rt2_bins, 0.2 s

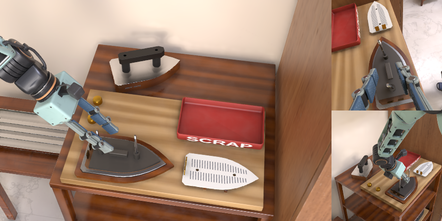R 491 -59 878, 17 -59 -79, -96 -28 0, 42. Base. Camera -1 -439 1751, 56 26 -79, 43 -90 1

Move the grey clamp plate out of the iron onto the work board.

0 128 128 128 128 128 128 178 128 128 128
